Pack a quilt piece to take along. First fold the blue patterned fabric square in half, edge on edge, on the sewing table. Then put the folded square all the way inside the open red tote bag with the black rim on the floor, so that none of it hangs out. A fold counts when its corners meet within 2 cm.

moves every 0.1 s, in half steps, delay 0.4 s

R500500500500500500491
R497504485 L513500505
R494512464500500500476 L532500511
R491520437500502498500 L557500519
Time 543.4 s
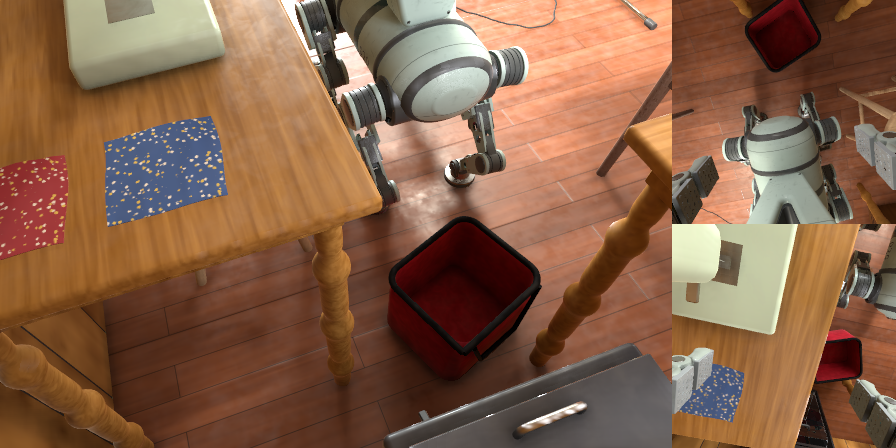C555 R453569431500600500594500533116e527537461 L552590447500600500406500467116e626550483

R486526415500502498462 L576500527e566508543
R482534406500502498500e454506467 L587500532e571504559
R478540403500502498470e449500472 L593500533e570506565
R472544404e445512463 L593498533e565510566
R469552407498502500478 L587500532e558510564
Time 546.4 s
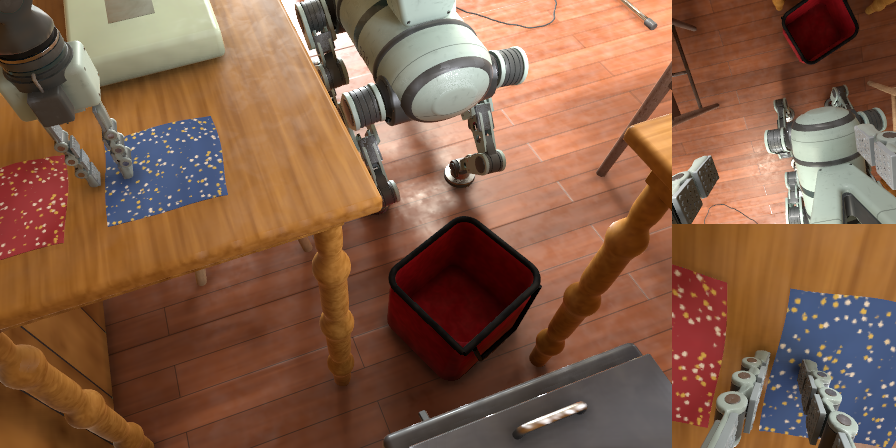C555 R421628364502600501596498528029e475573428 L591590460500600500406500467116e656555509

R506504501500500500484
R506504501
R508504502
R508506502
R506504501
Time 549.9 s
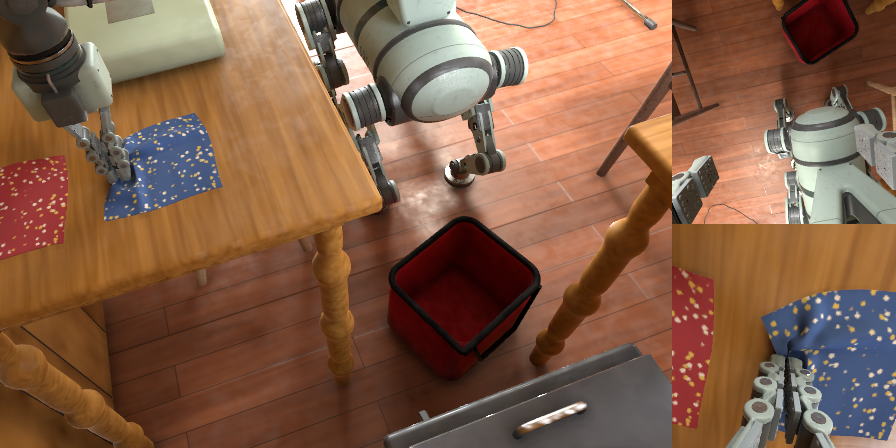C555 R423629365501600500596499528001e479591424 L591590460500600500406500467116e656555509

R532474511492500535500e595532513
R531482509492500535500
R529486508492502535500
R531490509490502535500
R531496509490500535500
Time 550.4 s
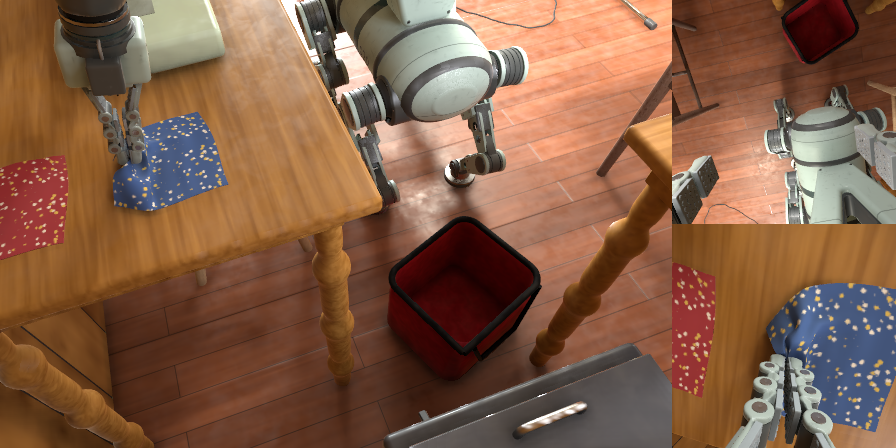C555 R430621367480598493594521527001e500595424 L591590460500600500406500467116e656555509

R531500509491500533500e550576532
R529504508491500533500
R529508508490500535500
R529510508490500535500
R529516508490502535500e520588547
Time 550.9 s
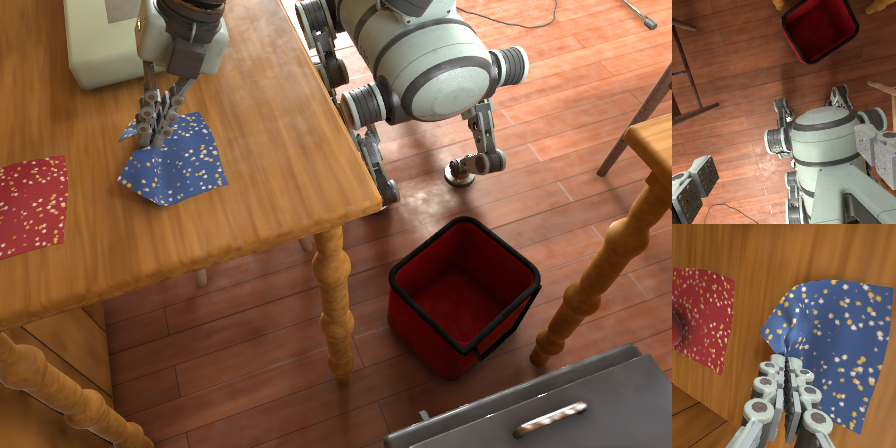C555 R439617369449584485581554523001e522609430 L591590460500600500406500467116e656555509

R533522509491502533500e501600551
R535528510491500531500e490600553
R531530509492500527500e483588549
R523528507495500521512e479568538
R511514505e485534519
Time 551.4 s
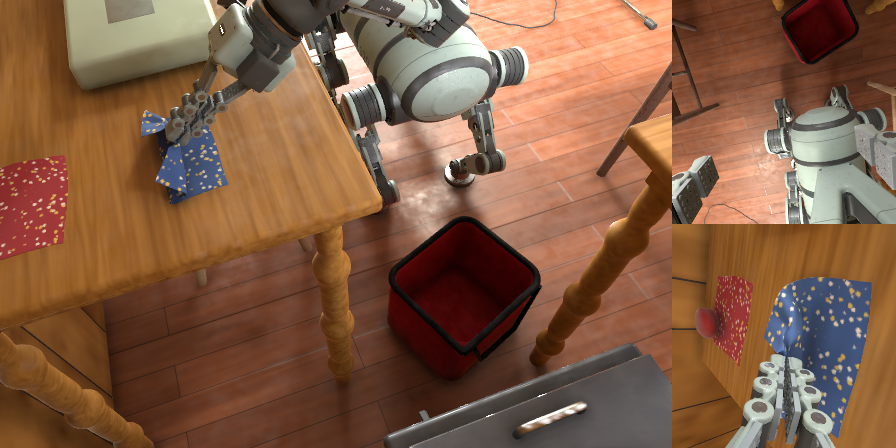C555 R447620372424562478559579517001e532632442 L591590460500600500406500467116e656555509

R504504501500500502500e495508505
R500500500
hold
hold
R502496500500500500514
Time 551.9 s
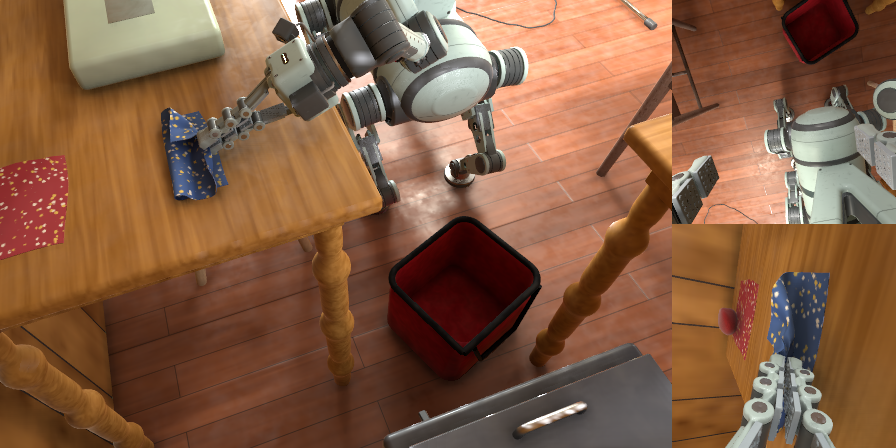C555 R454626374413542475540591512001e529652453 L591590460500600500406500467116e656555509

R512488503e491502496
R517476506501500496514e482500488
R513464505503500488500e480482471
R504460501506500481500e483460455
R494470499508500473500e492444451
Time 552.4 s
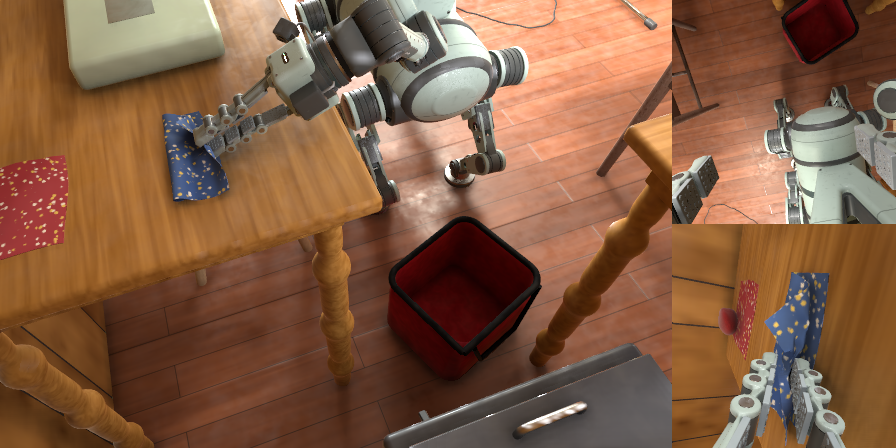C555 R454626374413542474540591512019e529652453 L591590460500600500406500467116e656555509

R488482497509500467500e498436454
R485490495509500467500
R485494495511500468503
R483496494511500468500
R480494496509500467504e491426465
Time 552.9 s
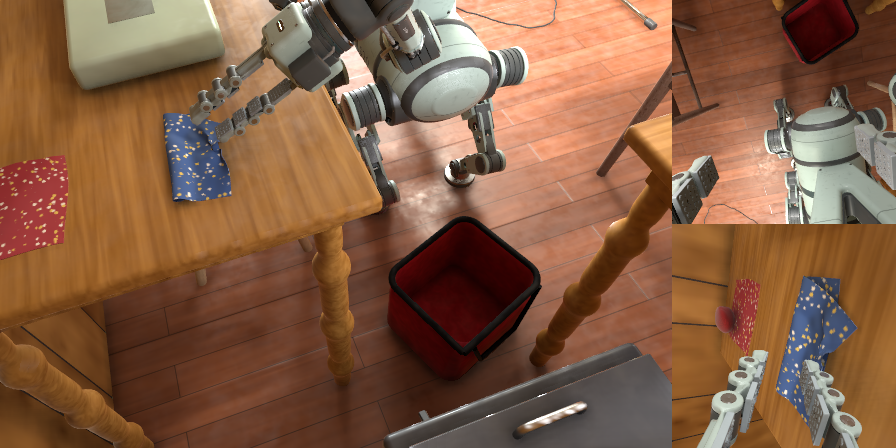C555 R456618375420555476553584515033e525645445 L591590460500600500406500467116e656555509

R482496496509500467500e496418471
R485496495509500467500e493416474
R483496494509500467500e485416476
R482496496509500467500e476418478
R480494496509500469500e469418481
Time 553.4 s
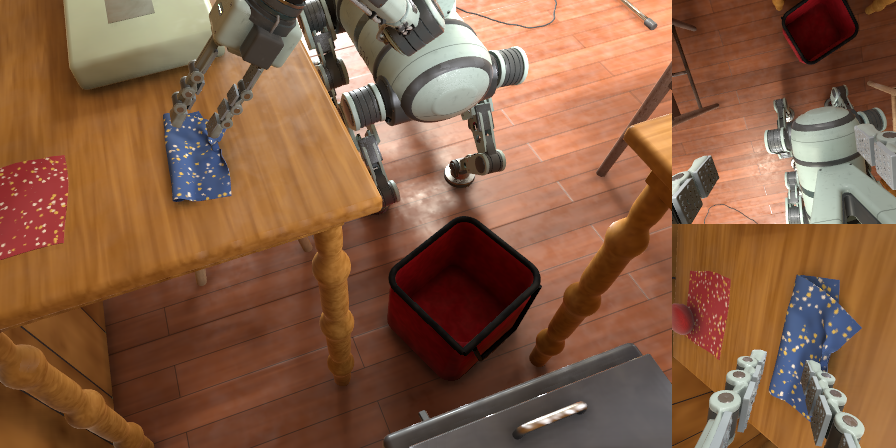C555 R452616373441579483576561522037e522626434 L591590460500600500406500467116e656555509

R481494494509500467503e459418483 Le498504498
R483494494509500467503e452418487
R482494496509500467500e444426492
R482496496509500469500e438432494
R483496494506500471500e435440498
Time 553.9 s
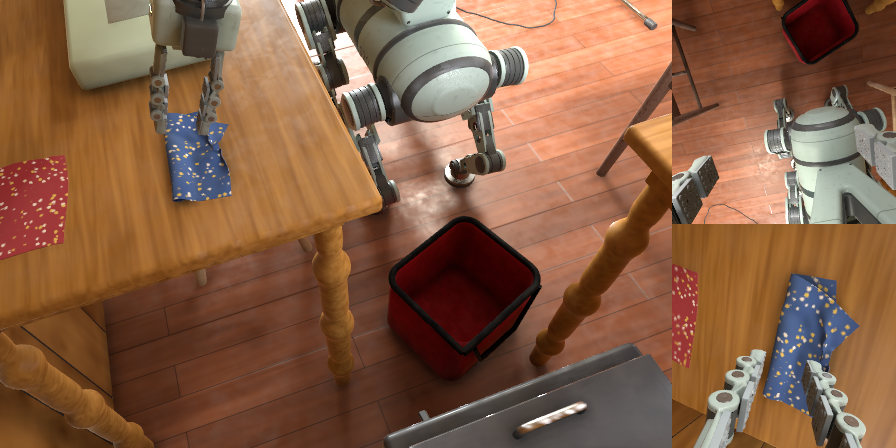C555 R447615372469595491591532527037e517603428 L591590460500600500406500467116e656555509

R489494495505500477500e443452500
R492496498503500484500e461468502
Re482488500
hold
R500500498500500500500
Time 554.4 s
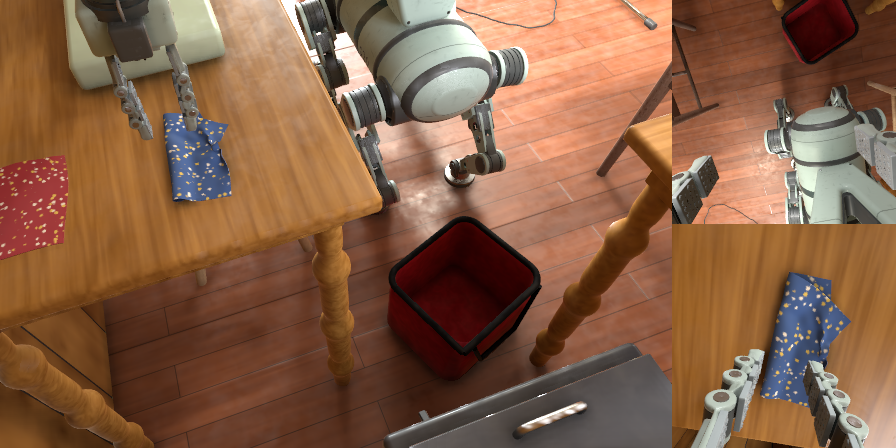C555 R442613370499600500596500528040e500582425 L591590460500600500406500467116e656555509

hold
hold
R498522502e508504500
R495546503500502500497e515508499
R495556503e518502502
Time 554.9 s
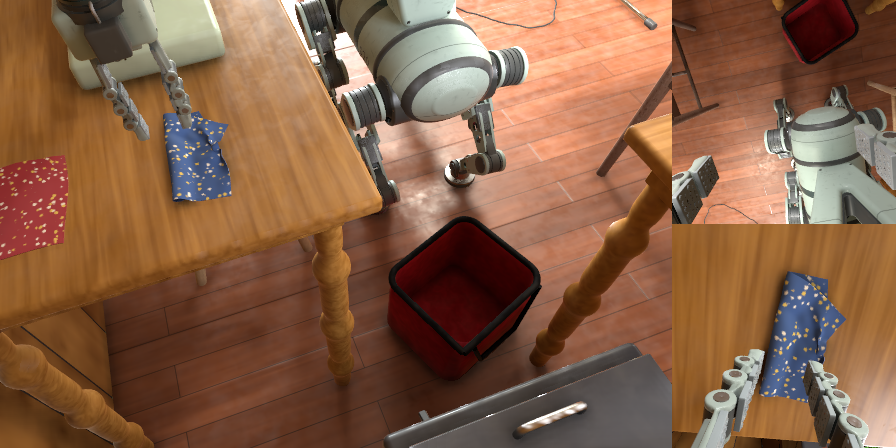C555 R441613370507600502596493528040e495578426 L591590460500600500406500467116e656555509

R495554503500500500497e516506501
R498542502e514514501
R500532502500500502493
R504516501
R506504501500500500490
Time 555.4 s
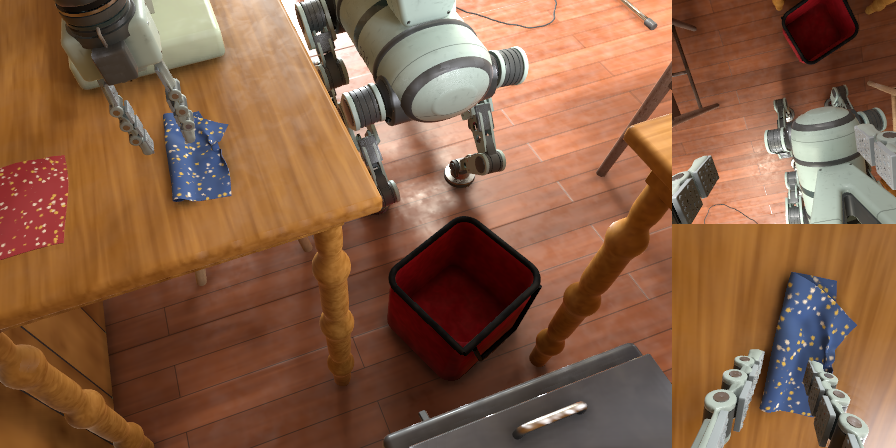C555 R441621370507600502596493527040e497579426 L591590460500600500406500467116e656555509

R508502502
R508502502500500500490
R508502502500500500490
R508502502
R508502502
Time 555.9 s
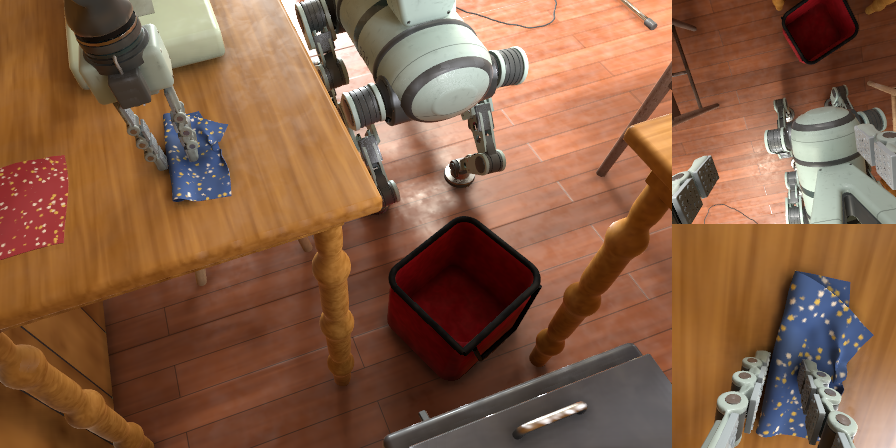C555 R441628371507600502596493527024e500582425 L591590460500600500406500467116e656555509

R508504502
hold
hold
R502504500500500500494
R502504500500500498494
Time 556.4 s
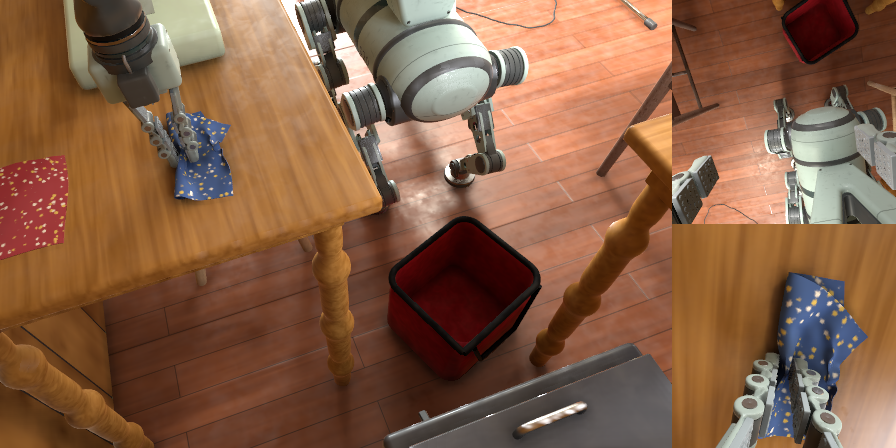C555 R443628371507600501596493527012e502582426 L591590460500600500406500467116e656555509

R500504500502500498494
R500504500
hold
R500502500500500500495
hold
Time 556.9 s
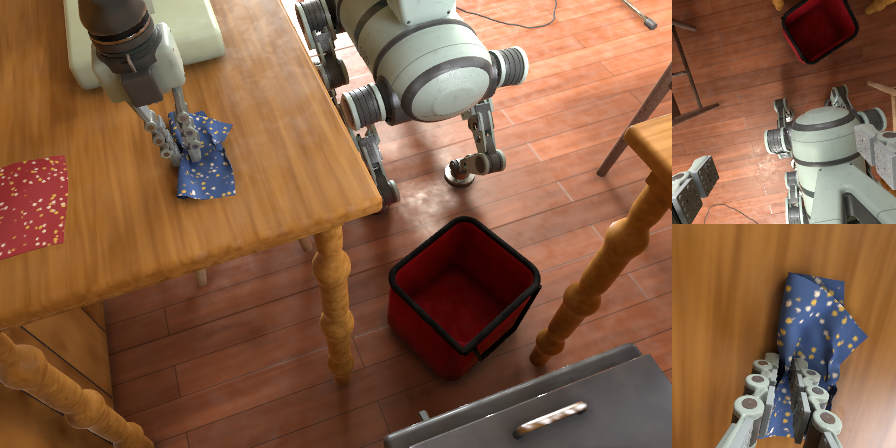C555 R444628372506600501596493527011e503582426 L591590460500600500406500467116e656555509

hold
hold
hold
hold
hold
R500498500
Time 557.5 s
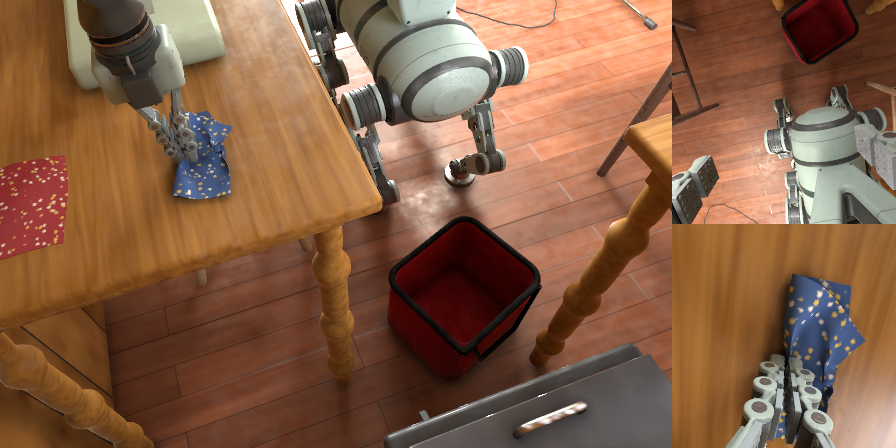C555 R444629372507600502596493527002e502582426 L591590460500600500406500467116e656555509

R505480503497500503500
R511460505496500507500
R518442504498500510500e527458516
R521436505498500508500e523450517
R527430508499500506500e522452519
R528430510e516448522
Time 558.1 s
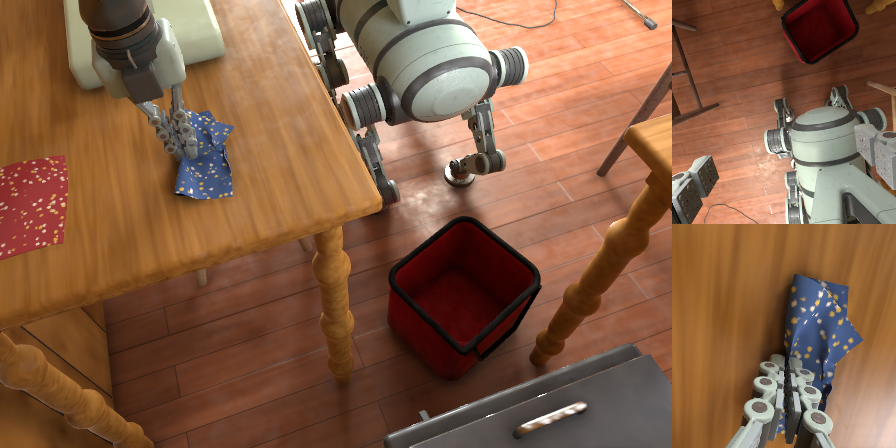C555 R444626372505600501596495527001e504581426 L591590460500600500406500467116e656555509

R527442508e508456518
R518460504
R508480502
hold
hold
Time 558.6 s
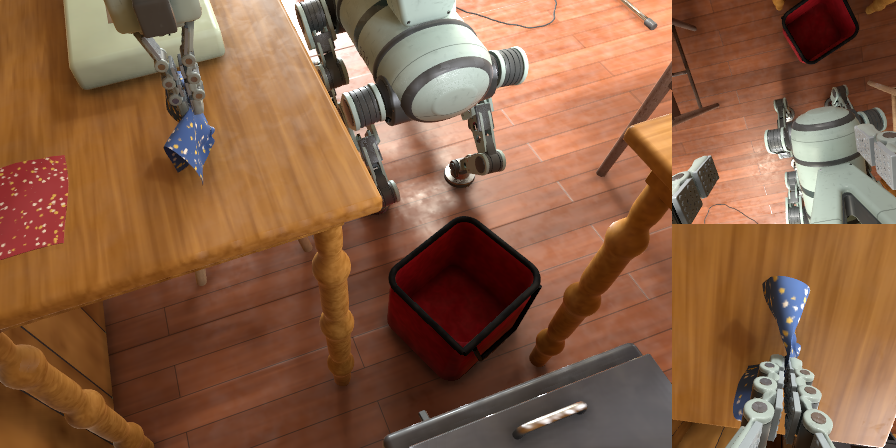C555 R451608374500600500596500527001e510569431 L591590460500600500406500467116e656555509

hold
hold
hold
hold
hold
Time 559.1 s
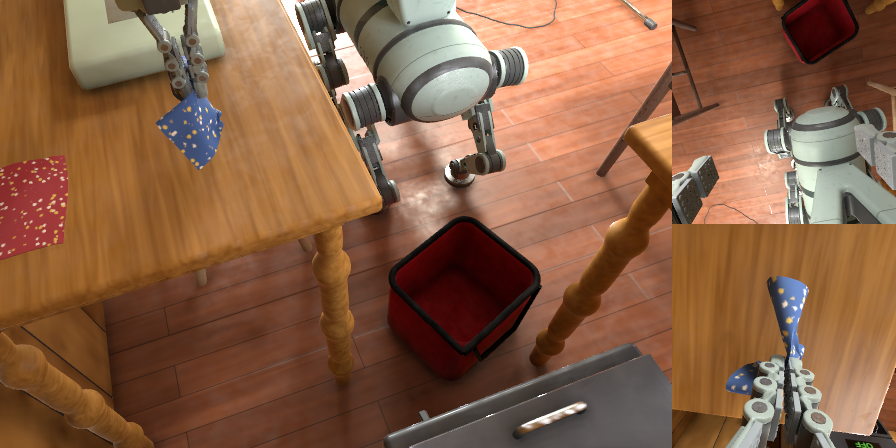C555 R453604374500600500596500527001e511566433 L591590460500600500406500467116e656555509

hold
hold
hold
hold
R502500500
